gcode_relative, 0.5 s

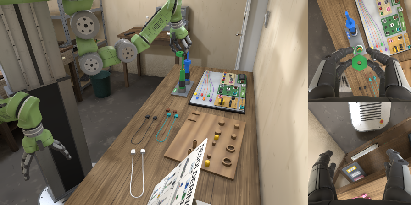R 272 -145 842, 0 0 -100, 9 100 0, 126, tips 18 -74 147, 18 74 147, -18 74 147, -18 -74 147. L 233 666 1073, -3 34 -94, 100 8 0, 29, tips 19 23 146, 18 -22 147, -18 -25 147, -18 25 147. Base. Camera 959 -232 1427, -63 58 -51, 69 72 -3

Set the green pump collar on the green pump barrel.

T2 G91 G1 X-2.1 Y24.2 Z-2.1 A0.0 B0.0 C0.0 S29.2
T2 M100 (middle) 0.0 2.0 -1.0
T2 M100 (ring) 0.0 -2.1 -1.0
